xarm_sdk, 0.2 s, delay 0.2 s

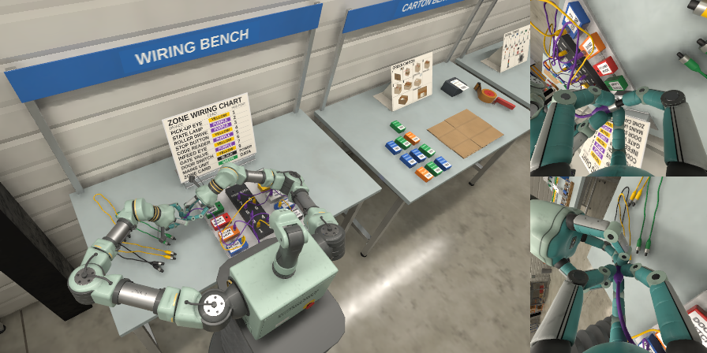R 484 117 175, 0 79 -61, 0 -61 -79, 9, tips 0 -12 146, 10 6 147, -11 6 147. L 484 137 149, -1 -64 -77, 0 77 -64, 14, tips 0 15 131, 13 -7 131, -13 -8 131. Base. Camera -242 334 1332, 49 -40 -77, -54 -84 9
right.set_servo_cartesian([484.3, 117.1, 174.7, -127.5, 0.2, -0.1])
right.set_gripper_position(52)
right.move_thumb(0.0, -12.3, 146.2)
right.move_index(10.5, 6.1, 146.7)
right.move_middle(-11.0, 6.3, 146.6)
left.set_servo_cartesian([484.0, 137.1, 149.2, -140.1, -0.4, 179.8])
left.set_gripper_position(83)
left.move_thumb(0.0, 14.6, 131.4)
left.move_index(12.9, -7.2, 131.4)
left.move_middle(-13.5, -7.6, 131.2)
base.move(0.0, 0.0, 0.0)

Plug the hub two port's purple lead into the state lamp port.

right.set_servo_cartesian([484.3, 116.7, 175.1, -127.5, 0.2, -0.1])
right.set_gripper_position(0)
right.move_thumb(0.0, 3.0, 137.5)
right.move_index(-10.5, -5.9, 131.7)
right.move_middle(9.8, -6.0, 132.7)
left.set_servo_cartesian([484.0, 137.2, 149.0, -140.2, -0.4, 179.8])
left.set_gripper_position(79)
left.move_thumb(0.0, 15.9, 131.4)
left.move_index(13.0, -8.0, 131.5)
left.move_middle(-13.5, -8.3, 131.3)
base.move(0.1, 0.1, 0.0)
